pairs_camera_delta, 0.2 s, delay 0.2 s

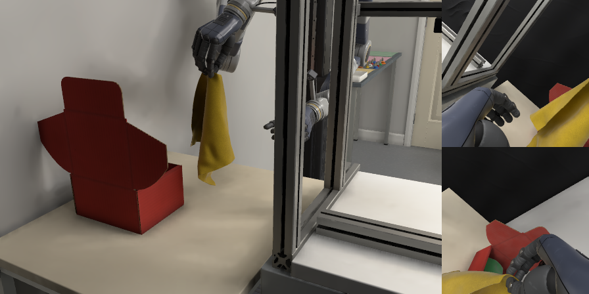R -21 -182 1067, -23 88 41, -62 19 -76, 0, tips 16 42 122, 21 56 125, 5 56 125, -13 52 122, -28 54 109. L 139 -48 1202, -94 32 -10, -20 -30 93, 49, tips 15 -15 124, 21 -78 125, 4 -79 126, -13 -80 122, -27 -81 110. Base. Camera 549, -3 -94 -34

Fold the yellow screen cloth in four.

R: position x=-1 y=-5 z=+2 rotation rx=+0.4 ry=+1.6 rz=+1.0 thumb thumb_x=+0 thumb_y=+7 thumb_z=-2 index index_x=-1 index_y=-5 index_z=-2 middle middle_x=+0 middle_y=-1 middle_z=+0 ring ring_x=+0 ring_y=+1 ring_z=+0 little little_x=+0 little_y=+0 little_z=+0 | L: position x=-6 y=-2 z=-2 rotation rx=+0.5 ry=-6.6 rz=+1.9 grip=+1 thumb thumb_x=+0 thumb_y=+1 thumb_z=+0 index index_x=+0 index_y=-1 index_z=+0 middle middle_x=+0 middle_y=+0 middle_z=+0 ring ring_x=+0 ring_y=+1 ring_z=+0 little little_x=+0 little_y=+0 little_z=+0 | base forward=+0 left=+0 turn_left=+0.0
